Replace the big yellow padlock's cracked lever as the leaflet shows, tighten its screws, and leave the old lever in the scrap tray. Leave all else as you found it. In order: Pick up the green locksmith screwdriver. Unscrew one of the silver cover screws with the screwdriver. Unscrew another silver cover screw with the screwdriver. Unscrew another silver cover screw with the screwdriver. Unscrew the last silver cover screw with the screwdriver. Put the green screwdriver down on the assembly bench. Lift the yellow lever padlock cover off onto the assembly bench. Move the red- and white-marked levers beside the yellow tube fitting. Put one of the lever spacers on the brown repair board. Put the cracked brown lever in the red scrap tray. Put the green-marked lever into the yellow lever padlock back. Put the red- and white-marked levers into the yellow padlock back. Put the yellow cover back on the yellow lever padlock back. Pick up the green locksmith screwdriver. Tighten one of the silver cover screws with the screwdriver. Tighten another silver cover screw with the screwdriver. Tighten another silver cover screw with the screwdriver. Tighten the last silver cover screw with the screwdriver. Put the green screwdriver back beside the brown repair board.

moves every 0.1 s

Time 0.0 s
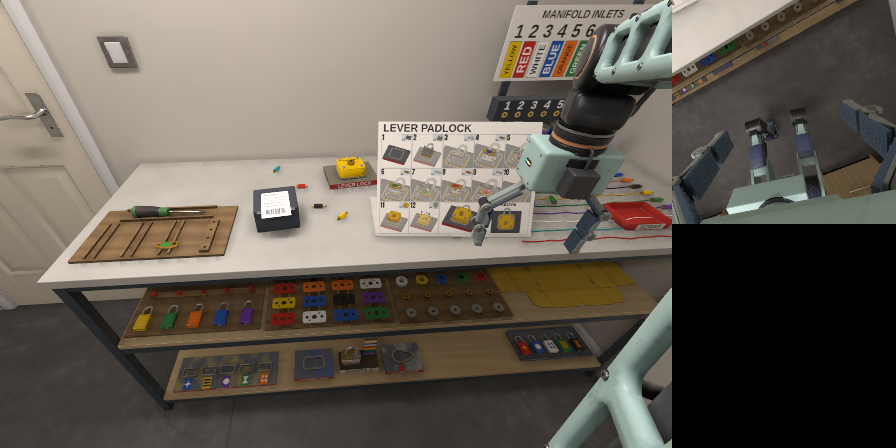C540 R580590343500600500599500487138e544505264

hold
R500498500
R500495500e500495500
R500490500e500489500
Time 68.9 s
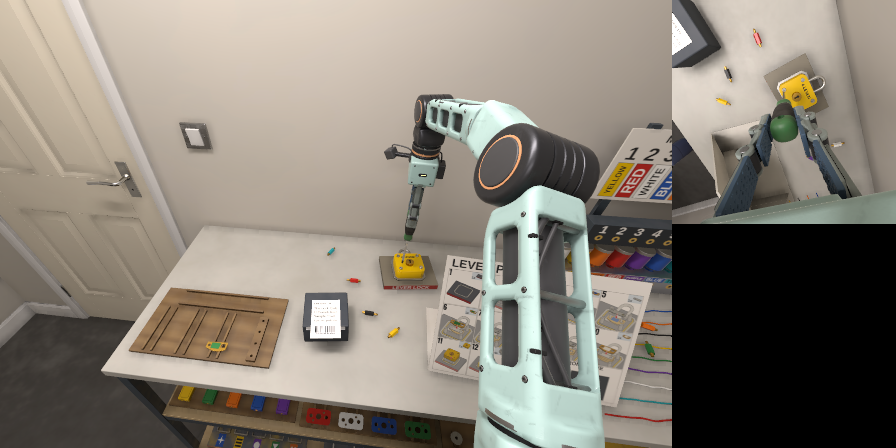C540 R554627412500600500532500595031e556544325

R499500500500555500500
R500499500500554500500
R500499500500554500500
R500500500500555500500
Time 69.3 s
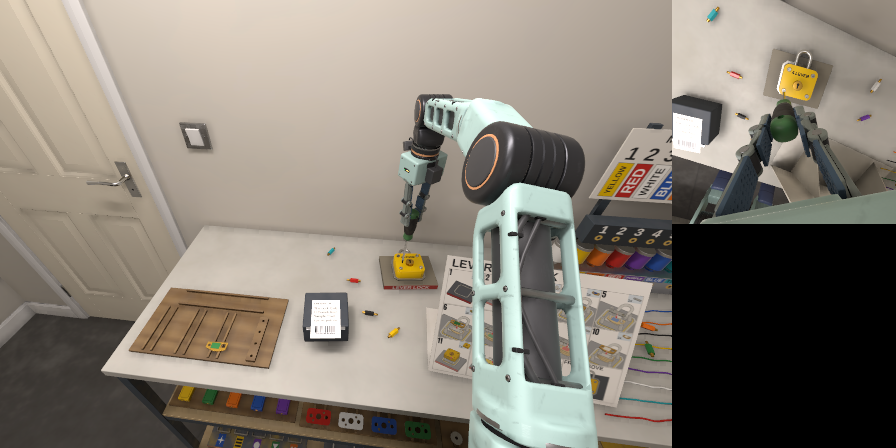C540 R553627412500600500591500541031e552543325

R500500500500556500500
R500499500500556501500
R501499500500554500500
R500500500499555500500
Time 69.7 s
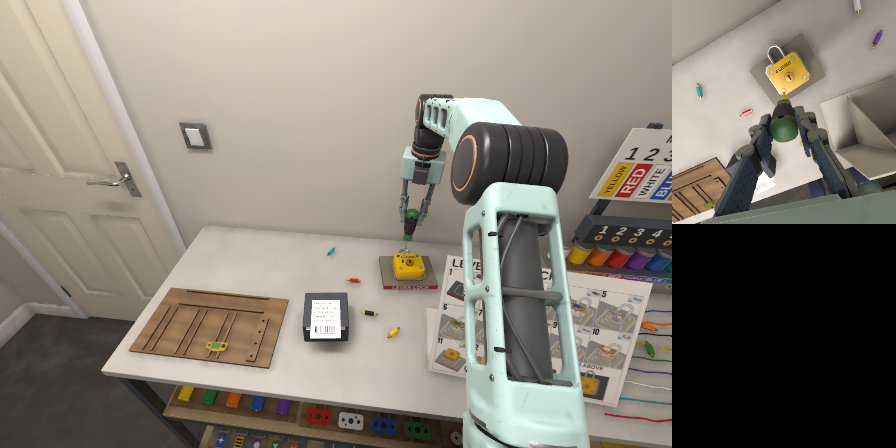C540 R554627412500600500591500459031e547543325

R500500500500555500500
R500500500500556500500
R500499500500555500500
R500500500500555500500
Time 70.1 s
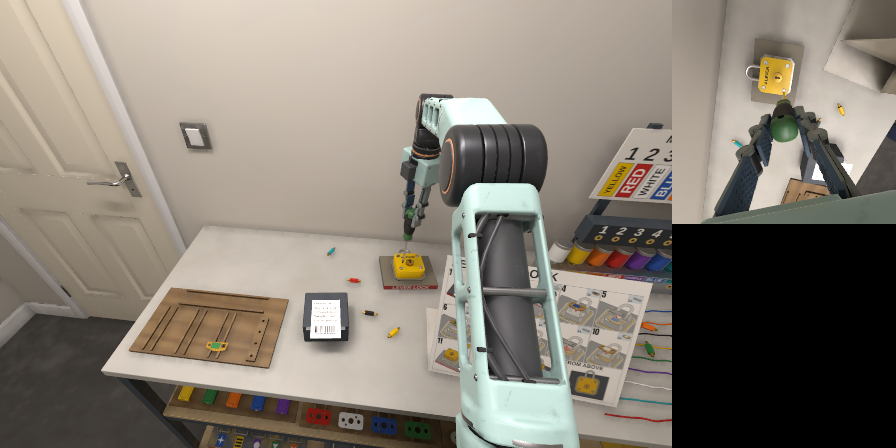C540 R554627412500600500540500408031e543543326

R500500500500555500500
R501500500500555500500
R500500500500555500500
R500500500500551500500
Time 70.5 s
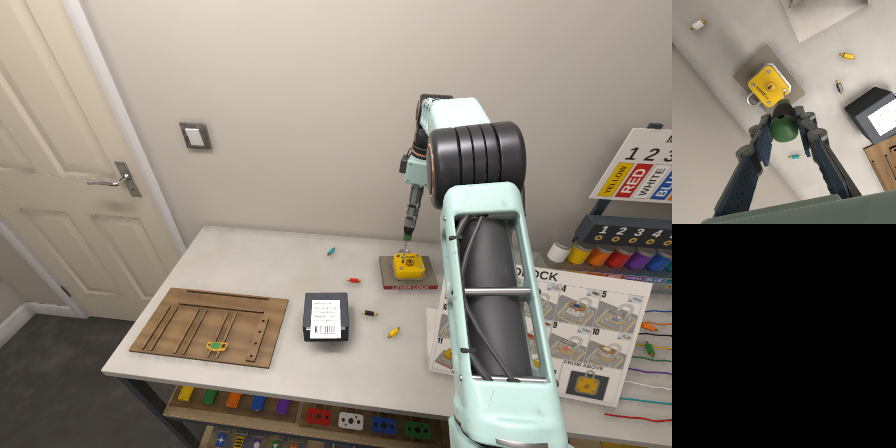C540 R554627412500600500451500413031e539543326

R500499500500532500500
R500499500500511500500
hold
R500500499500500500500
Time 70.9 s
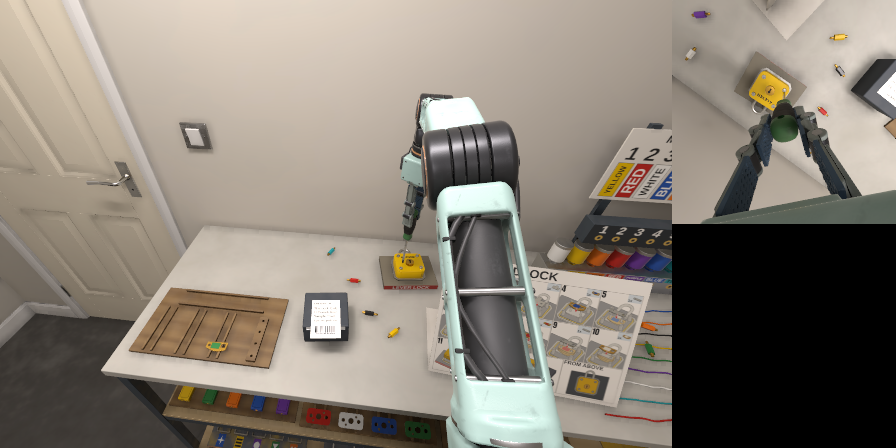C540 R554627412500600500435500424031e537543326

hold
R500500500
R500501500500502500500
R500508500500508500500
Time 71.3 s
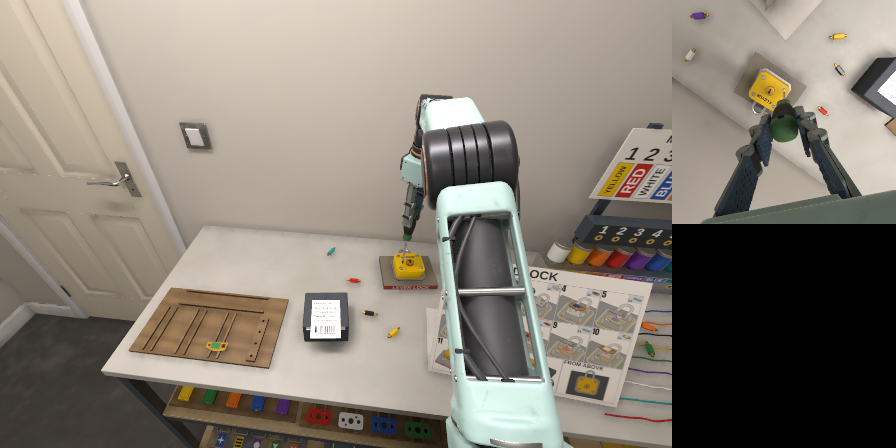C540 R553628412500600500433500426031e537543326

R500515500500513500500
R500514500500510500500
R499510500500500500500
R499504500500478500500
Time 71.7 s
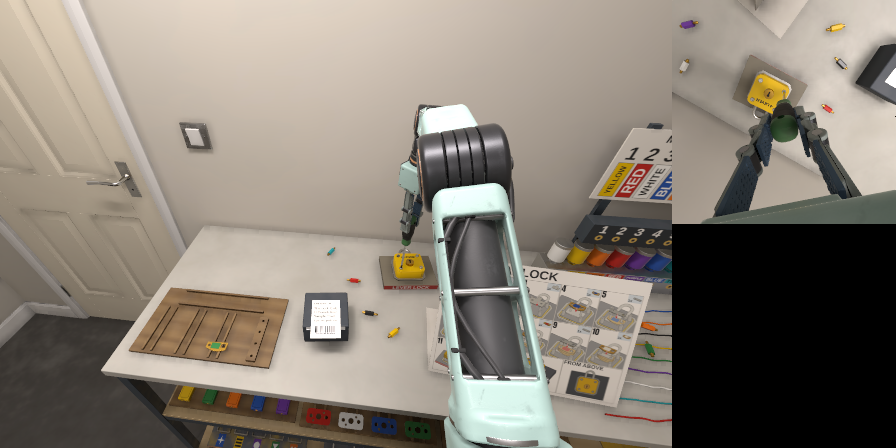C540 R553633412500600501429500429031e537544327

R500502499500457500500
R501501500500447500500
R501501500500447500500
R501501500500446500500
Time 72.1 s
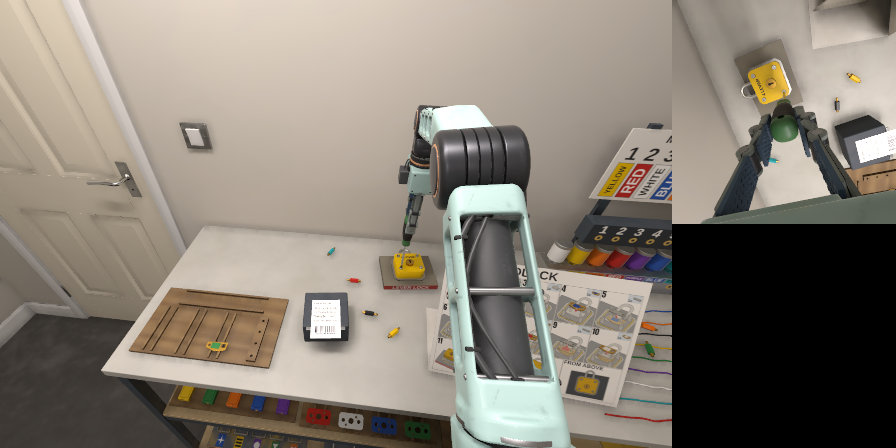C540 R553633412500600500499500400031e540544327

R500501500500446500500
R500501500500447500500
R500501500500447500500
R500501500500446500500e514501499
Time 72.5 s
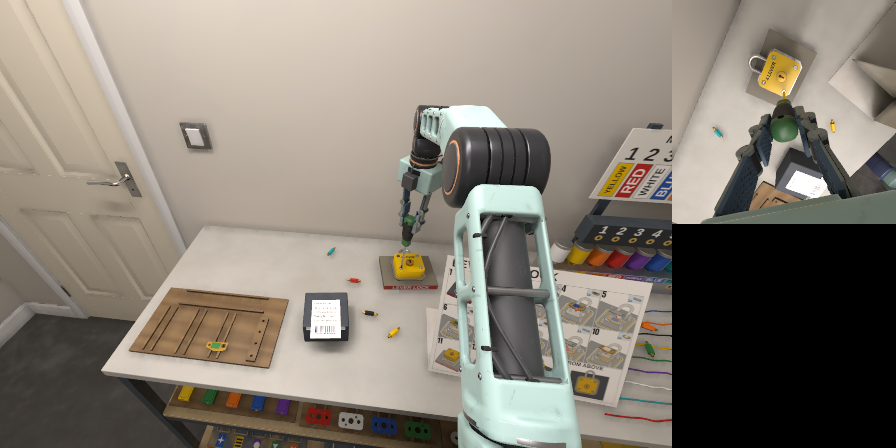C540 R553633412500600500565500424031e545544326

R500501500500446500500
R501501500500446500500
R501501500500447500500
R500501500500447500500
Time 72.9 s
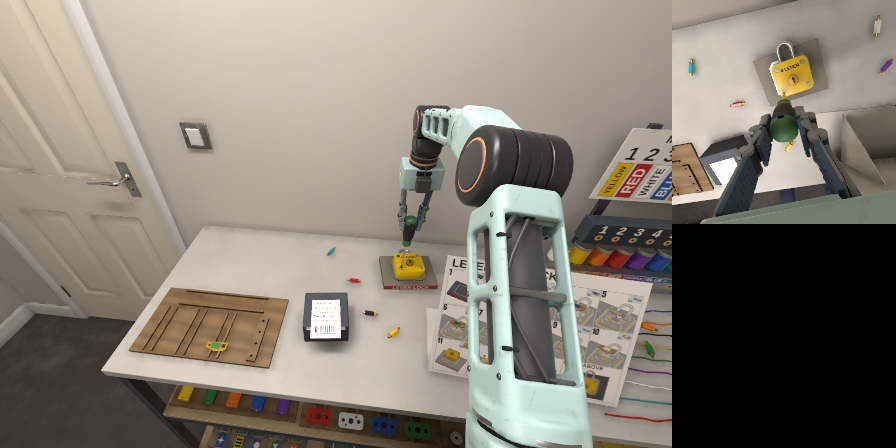C540 R553633412500600500600500505031e550544326

R500501500500446500500
R500501500500446500500
R500501500500446500500
R500501500500447500500
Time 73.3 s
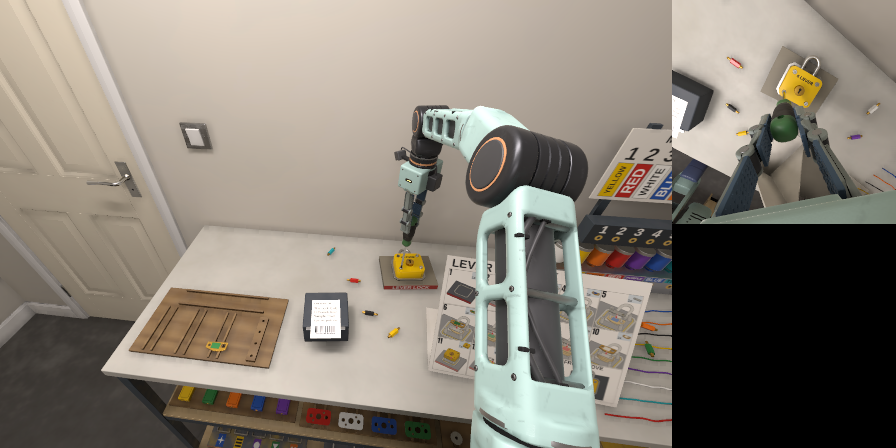C540 R553633412501600500565500576031e554545326

R500501500500446500500
R500501500500446500500
R500501500500446500500
R500502500500446500500
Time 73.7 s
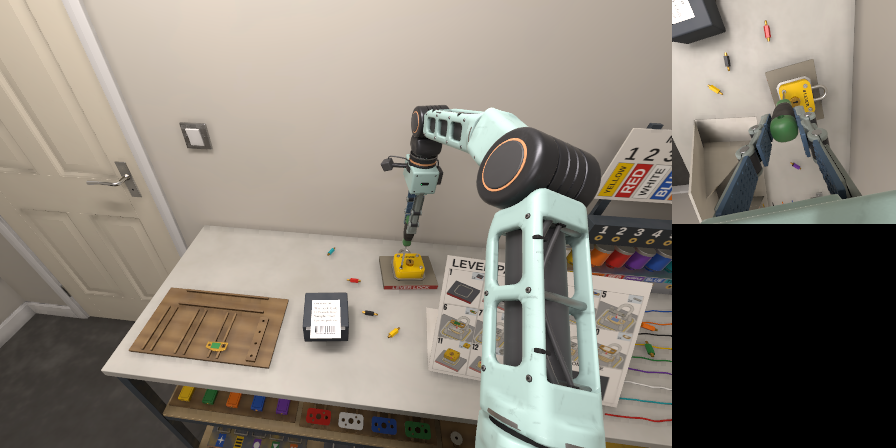C540 R553633412501600500489500599031e558546325

R500501500500450501500
R500500500
R499497500499497500500
R499488500499505500500
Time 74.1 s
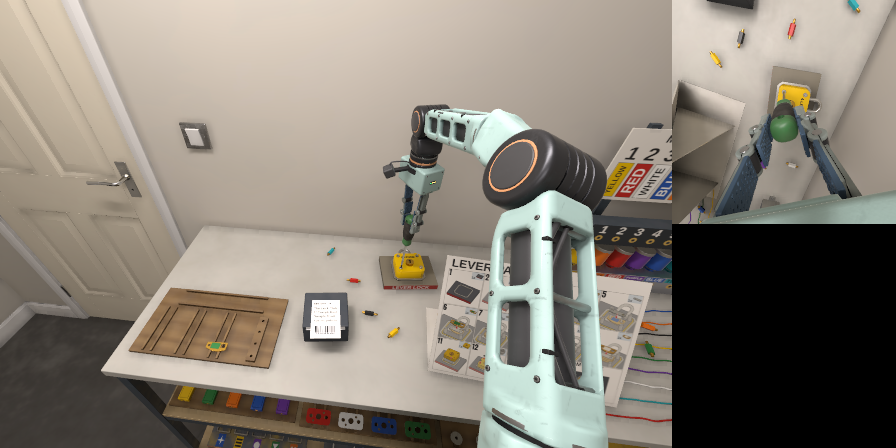C540 R553632412501600500460500591031e560547325

R499480499500508500500
R501484500500525500500
R500494500500545500500
R499500501500553500500
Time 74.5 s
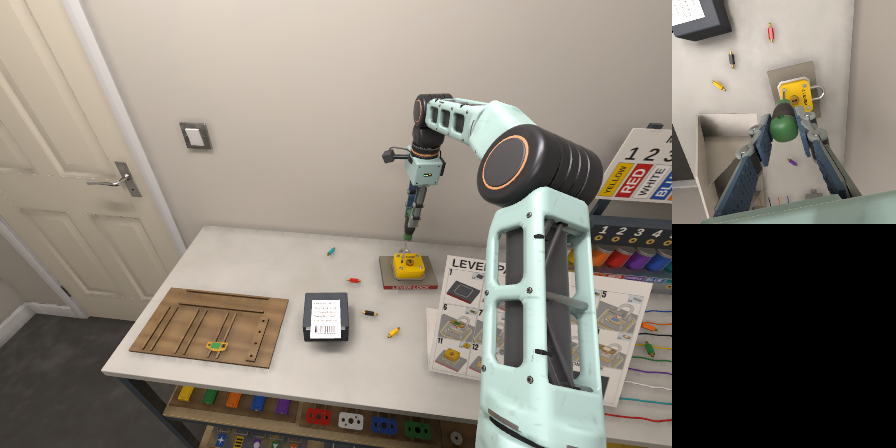C540 R553627412500600500506500600031e557545325

R500500500500555500500
R500499500500555500500
R500500500500555500500
R500500500500554500500
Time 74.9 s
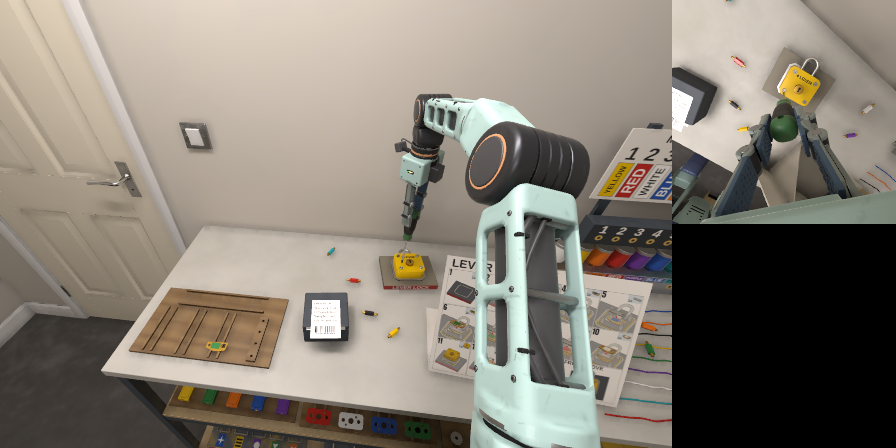C540 R553627412500600500577500563031e553543325

R501500500500556500500e495499500
R500499500500556501500
R500500500500555501500
R500500500500556500500
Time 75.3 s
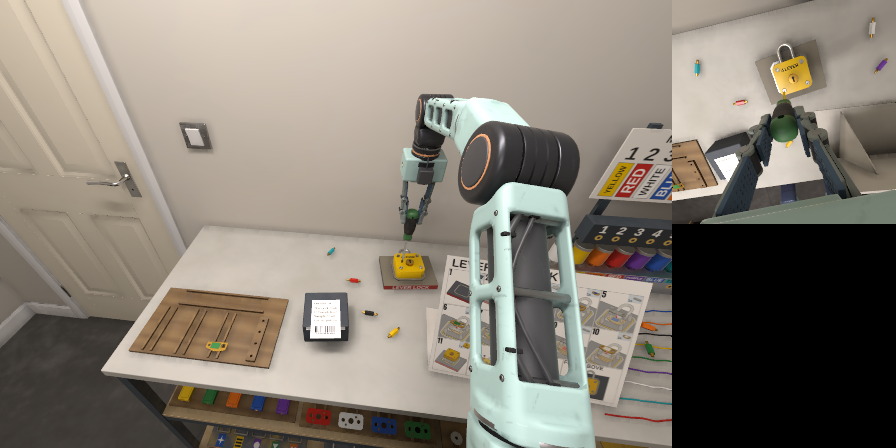C540 R553627412500600500599500484031e550543325

R500499500499554500500
R500499500499555500500
R500500500500555500500
R499500500500555500500
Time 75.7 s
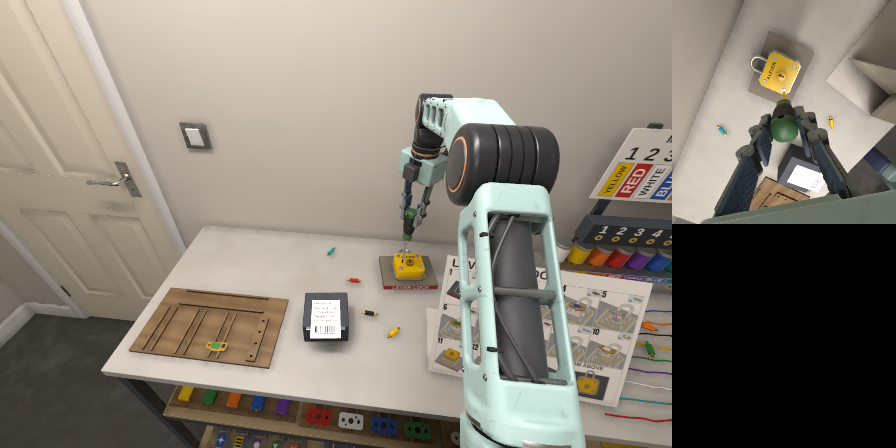C540 R553627412500600500555500417031e546543325

R500500499500555500500
R500500500500556500500
R500500500500555500500
R500500500500555500500
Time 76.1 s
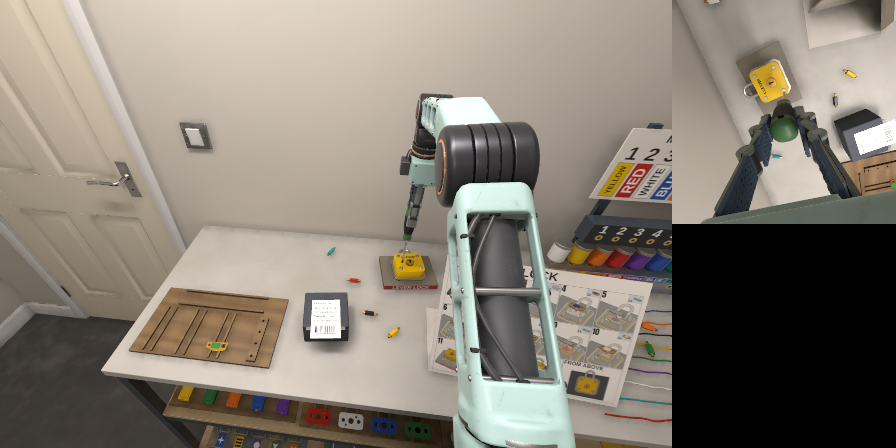C540 R553627412500600500475500403031e541542325

R500500500500555500500
R501499500500556500500
R501500500499551500500
R500500500499531500500
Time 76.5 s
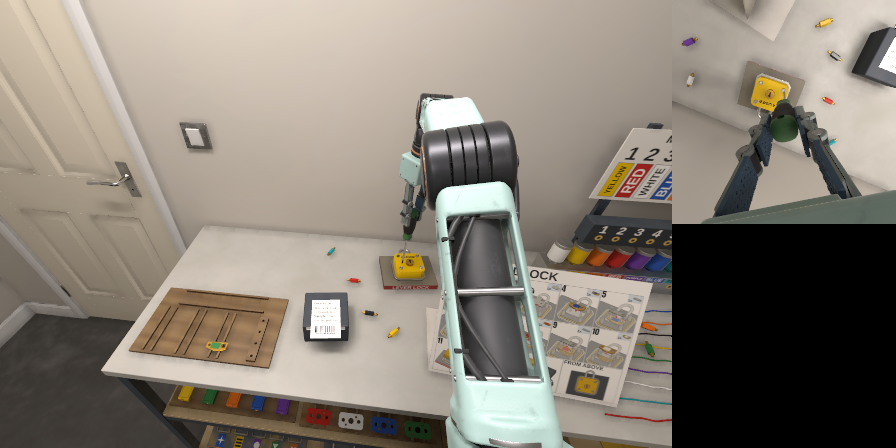C540 R554627412500600500414500448031e537543326

R500500500500511500500
hold
hold
R500507501500507500500
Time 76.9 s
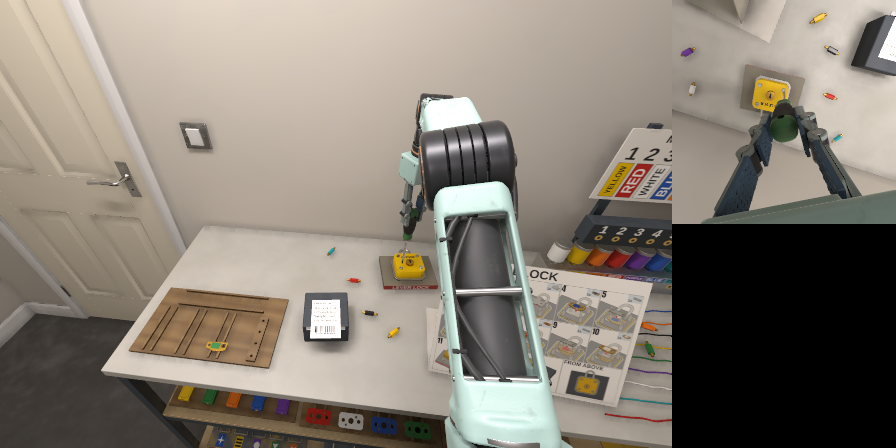C540 R553627412500600500412500453031e537543326

R501515501500514500500
R501515500500510500500
R500510499500500500500
R499504499500478500500
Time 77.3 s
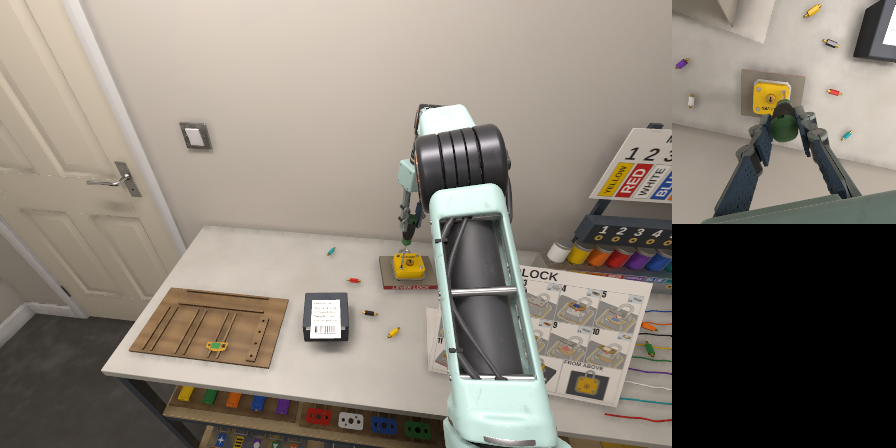C540 R554633412500600501409500459031e536545327

R500501500500458500500
R501501500500449500500
R501501500500447500500
R501501499500448500500
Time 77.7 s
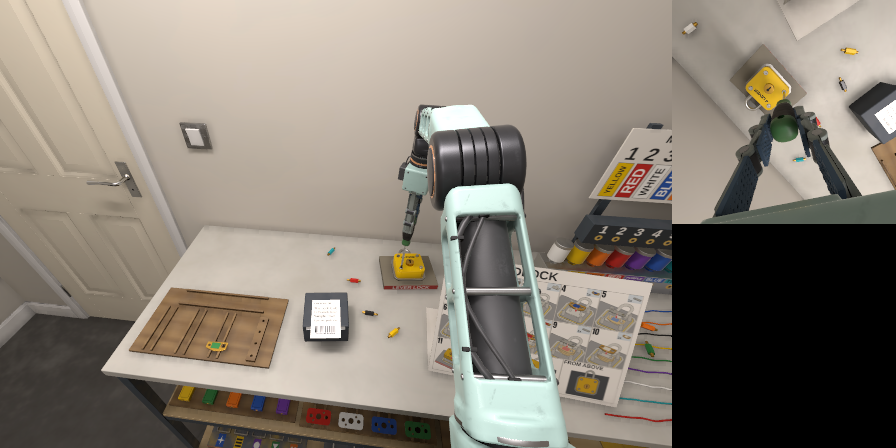C540 R553633412500600500463500407031e540544327

R500501500500447500500
R500501500500447500500
R500501500500448500500
R500501500500447500500
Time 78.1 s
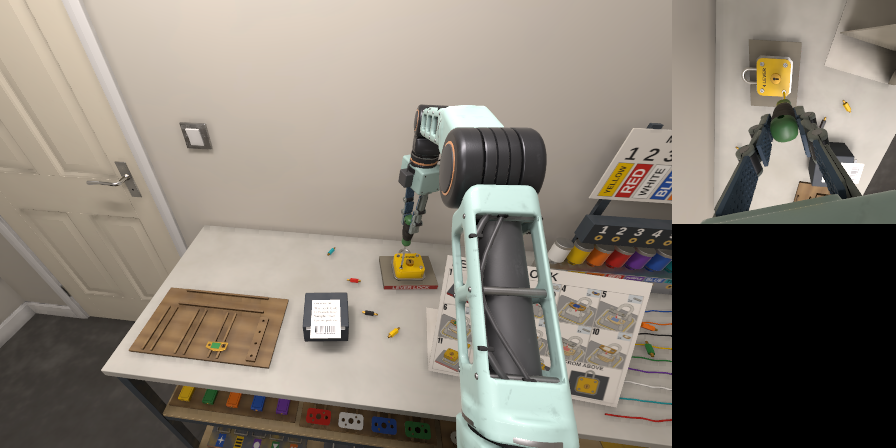C540 R553633412500600500541500409031e544544326

R501501500500447500500
R501501500500448500500
R500501500500448500500
R500501500500447500500e513502499
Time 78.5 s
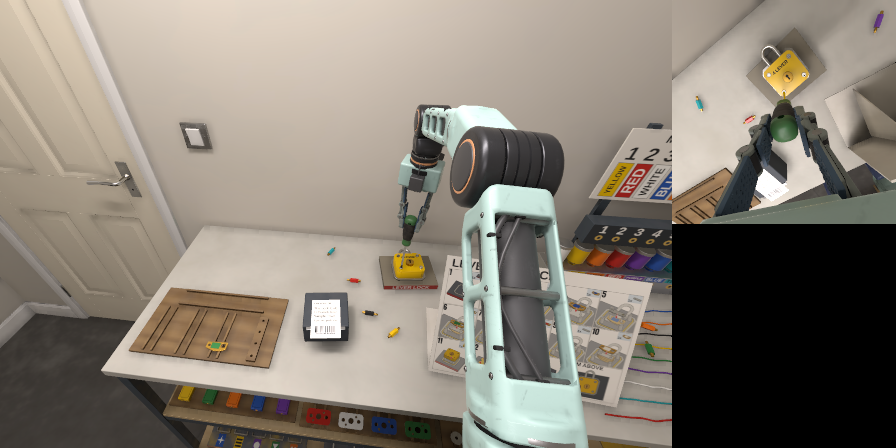C540 R554633412500600500594500465031e548544326

R500501500500446500500
R501501500500447500500
R500501500500447500500
R500501500501448500500
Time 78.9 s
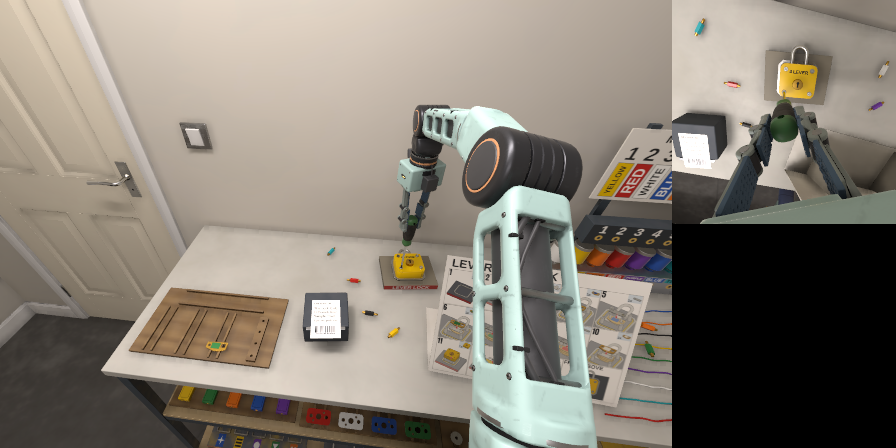C540 R554633412500600499590500543031e553545326

R500501500501448500500
R500501500500447500500
R500501500500446500500
R500501500500447500500
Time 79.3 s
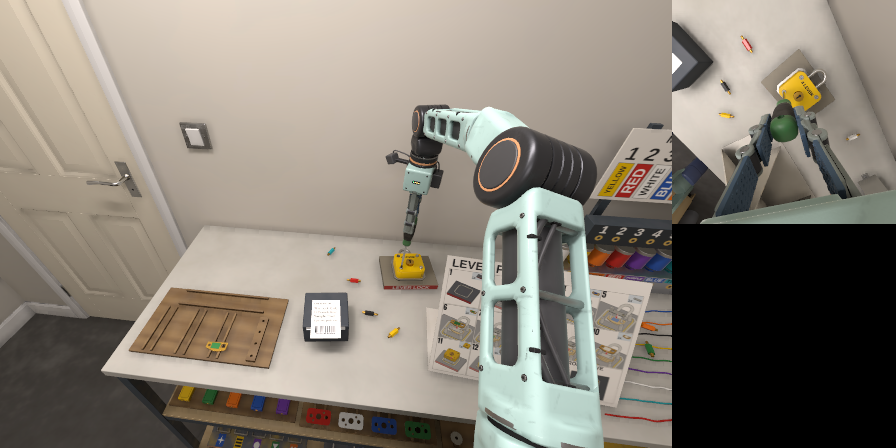C540 R554633412501600500531500595031e556546326

R500501500500448500500
R500501500500448500500
R500501500500447501500
R500501500500448501500
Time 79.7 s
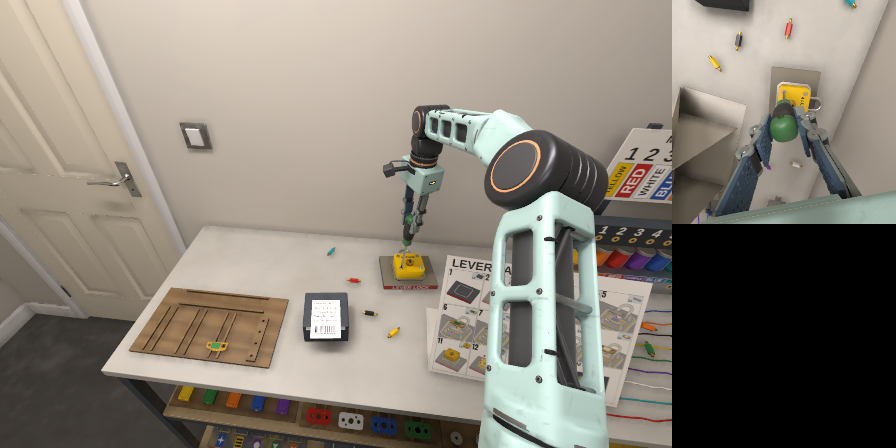C540 R554633412500600500454500589031e560547325

R500501500500451500500
R499500500500474500500
R500497500499496500500
R500488500499505501500
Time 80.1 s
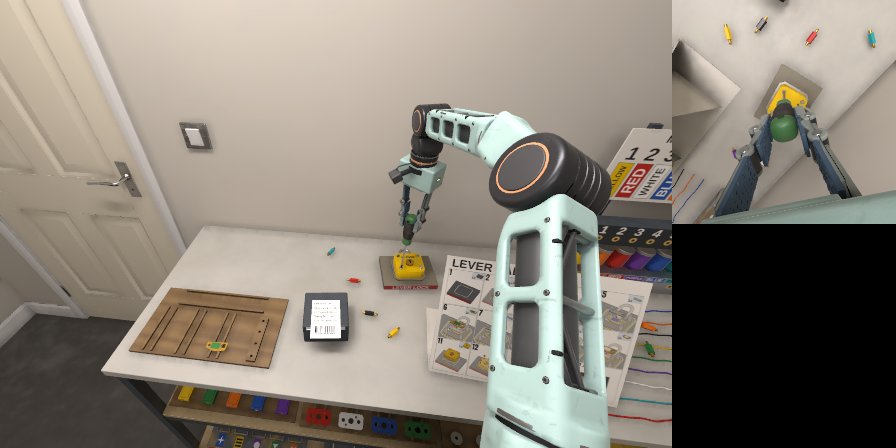C540 R554632412500600500429500570031e562548325

R499480499500508500500
R500485499500525500500
R500494500500545500500
R500500501500554500500
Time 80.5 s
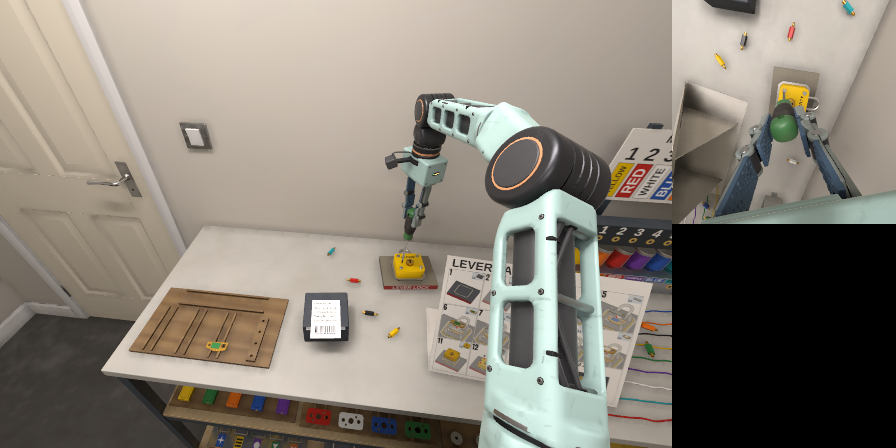C540 R554627412500600500470500595031e560546324

R499500501500555500500e493498501
R500499500499555500500
R500499500499555500500
R500499500500555500500
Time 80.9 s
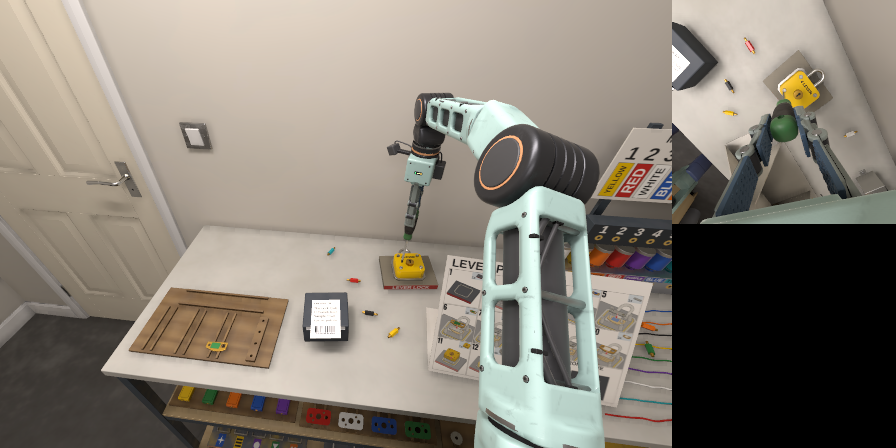C540 R553627412500600500550500586031e556545325

R500500500500555500500
R501500499500555500500
R500500500499556500500
R500499500499555500500
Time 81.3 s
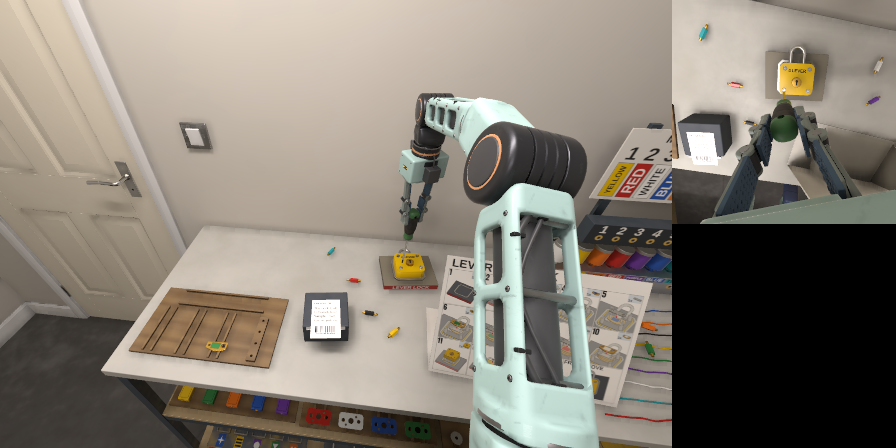C540 R554626412500600499598500520031e552543325

R500500501500555500500
R500500500500555500500
R500499500500555500500
R500499500500556500500
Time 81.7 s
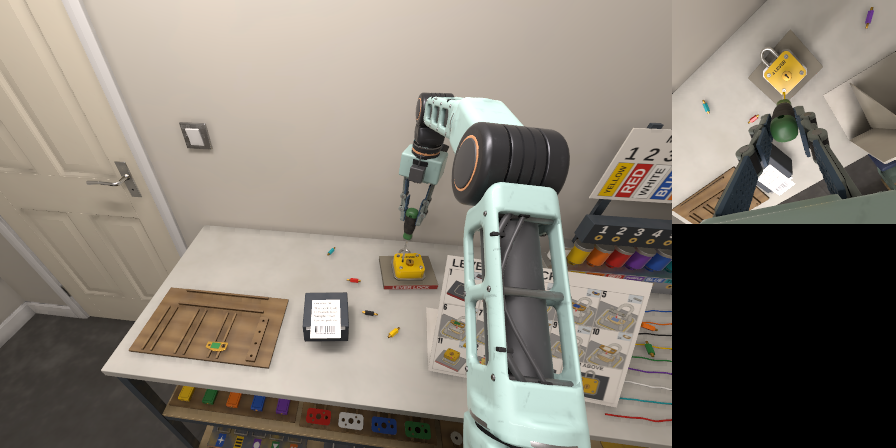C540 R554626412500600500581500441031e548543325

R500500500500555500500
R500500500500555500500
R500500500500556500500
R500500500500555500500e494500501
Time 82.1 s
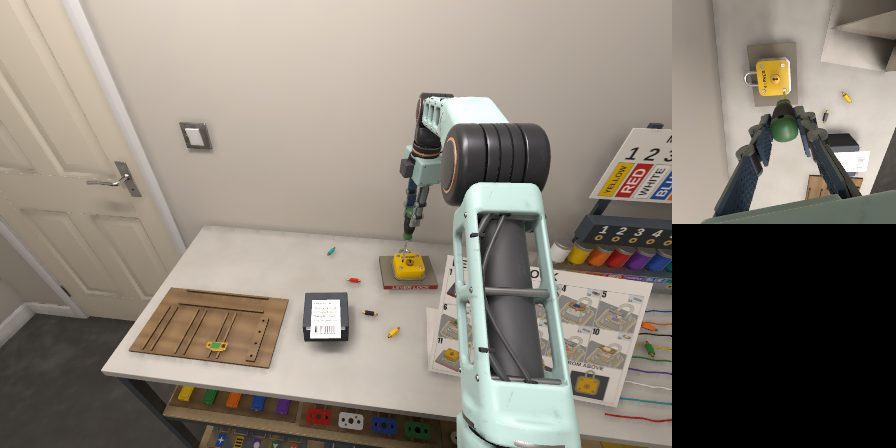C540 R554627412500600500510500400031e543542325

R500500500499555500500
R500500500500555500500
R500500500500552500500
R500499499500531500500
